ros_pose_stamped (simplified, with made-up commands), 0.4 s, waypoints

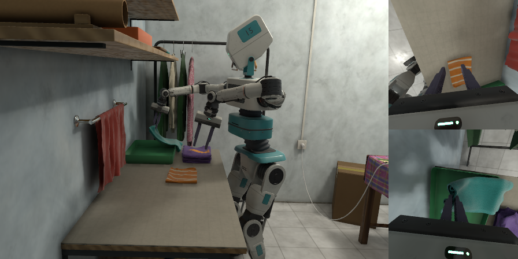R 474 -597 906, 25 -9 -96, -90 35 -27, 8. L 422 163 955, 19 -19 -96, 90 -37 25, 50. Base. Camera 997 1556 1349, -35 -91 -20, -93 36 3
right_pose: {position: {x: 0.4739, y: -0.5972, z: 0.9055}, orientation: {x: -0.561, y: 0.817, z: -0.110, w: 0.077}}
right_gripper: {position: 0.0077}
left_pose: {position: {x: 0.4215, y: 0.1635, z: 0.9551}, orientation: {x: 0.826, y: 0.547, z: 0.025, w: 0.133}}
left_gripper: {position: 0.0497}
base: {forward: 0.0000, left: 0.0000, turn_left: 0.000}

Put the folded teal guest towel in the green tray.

right_pose: {position: {x: 0.5642, y: -0.6317, z: 0.7777}, orientation: {x: -0.553, y: 0.803, z: -0.183, w: 0.126}}
right_gripper: {position: 0.0054}
